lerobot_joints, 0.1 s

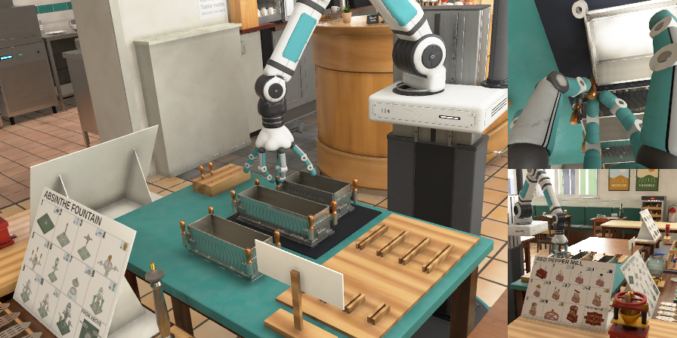R joints 32 29 118 0 33 -55, 449 -243 933, 1 0 -100, 92 38 1, 18, tips 0 -17 146, 95 -31 142, 11 14 146, -10 14 146, -100 -32 139. Torso joints 745. Base. Camera 1520 599 1497, -70 -61 -37, -62 78 -9
{"j1.pos": 32.1, "j2.pos": 28.5, "j3.pos": 118.5, "j4.pos": 0.5, "j5.pos": 32.5, "j6.pos": -55.0, "grip.pos": 12, "thumb_x.pos": 0.0, "thumb_y.pos": -16.7, "thumb_z.pos": 145.9, "index_x.pos": 95.0, "index_y.pos": -31.2, "index_z.pos": 142.0, "middle_x.pos": 10.7, "middle_y.pos": 13.9, "middle_z.pos": 146.2, "ring_x.pos": -9.7, "ring_y.pos": 13.9, "ring_z.pos": 146.0, "little_x.pos": -100.1, "little_y.pos": -32.5, "little_z.pos": 139.4, "t1.pos": 744.9, "forward.pos": 0.0, "left.pos": 0.0, "turn_left.pos": 0.0}

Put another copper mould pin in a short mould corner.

{"j1.pos": 32.2, "j2.pos": 26.7, "j3.pos": 118.6, "j4.pos": 0.5, "j5.pos": 34.2, "j6.pos": -55.0, "grip.pos": 14, "thumb_x.pos": 0.0, "thumb_y.pos": -19.0, "thumb_z.pos": 145.9, "index_x.pos": 109.4, "index_y.pos": -35.6, "index_z.pos": 131.9, "middle_x.pos": 11.0, "middle_y.pos": 15.2, "middle_z.pos": 146.1, "ring_x.pos": -11.7, "ring_y.pos": 15.8, "ring_z.pos": 146.4, "little_x.pos": -110.7, "little_y.pos": -36.0, "little_z.pos": 130.8, "t1.pos": 745.0, "forward.pos": 0.1, "left.pos": -0.2, "turn_left.pos": 0.0}
